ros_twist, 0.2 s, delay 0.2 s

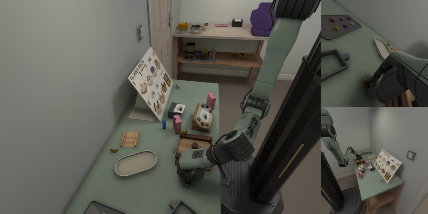R 334 426 21, 5 0 -100, 100 -4 5, 5, tips 19 39 149, 21 73 151, 8 53 90, -13 48 80. Base. Camera 299 803 677, 27 -73 -62, -95 -31 -4

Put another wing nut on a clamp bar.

twist: {linear: {x: 0.000, y: 0.000, z: 0.000}, angular: {x: 0.00, y: 0.00, z: 0.00}}
gripper: {position: 0.002}
thumb: {thumb_x: 0.000, thumb_y: 0.015, thumb_z: 0.000}
index: {index_x: 0.002, index_y: -0.024, index_z: 0.003}
middle: {middle_x: 0.000, middle_y: 0.000, middle_z: 0.000}
ring: {ring_x: 0.000, ring_y: 0.000, ring_z: 0.000}
cmd_vel: {linear: {x: 0.000, y: 0.000}, angular: {z: 0.00}}
